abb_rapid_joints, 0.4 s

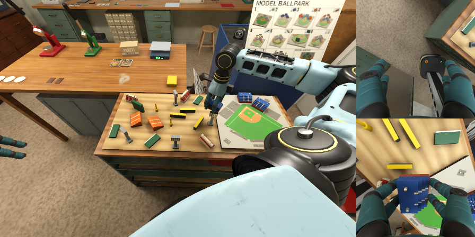R joints 57 89 -61 115 89 -87 92, 388 -403 136, 0 1 -100, 41 -91 -1, 51, tips 18 -35 131, 19 32 131, -19 32 131, -19 -35 131. L joints 72 58 -50 101 -95 115 -51, 467 307 248, 0 0 -100, 0 -100 0, 112, tips 19 66 131, 19 -66 131, -19 -66 131, -19 66 131. Torso joints 688. Base. Head -32 53. Camera 116 -40 580, 51 -32 -80, -53 -85 0
T_ROB_R: MoveAbsJ [57.5,89.5,-60.8,115.1,88.7,-87.0,91.6], vmax, fine, tool0;
T_ROB_R: g_MoveTo 50.6;
T_ROB_R: Set_thumb [18.5,-34.6,130.8];
T_ROB_R: Set_index [18.6,32.2,131.0];
T_ROB_R: Set_middle [-18.6,32.2,131.1];
T_ROB_R: Set_ring [-18.6,-34.7,131.0];
T_ROB_L: MoveAbsJ [71.6,58.1,-50.1,101.2,-95.4,115.3,-51.5], vmax, fine, tool0;
T_ROB_L: g_MoveTo 111.7;
T_ROB_L: Set_thumb [18.6,66.1,131.0];
T_ROB_L: Set_index [18.6,-66.1,131.0];
T_ROB_L: Set_middle [-18.6,-66.1,131.0];
T_ROB_L: Set_ring [-18.6,66.1,131.0];
Set_torso [687.7];
Set_base [0.0,0.0,0.0];
Set_head [-32.1,52.6];

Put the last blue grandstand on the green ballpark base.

T_ROB_R: MoveAbsJ [55.4,95.0,-60.7,103.6,91.8,-84.2,122.9], vmax, fine, tool0;
T_ROB_R: g_MoveTo 36.0;
T_ROB_R: Set_thumb [18.5,-24.8,129.7];
T_ROB_R: Set_index [18.6,14.6,127.3];
T_ROB_R: Set_middle [-18.6,14.7,127.3];
T_ROB_R: Set_ring [-18.6,-18.4,128.2];
Set_head [-32.0,52.6];
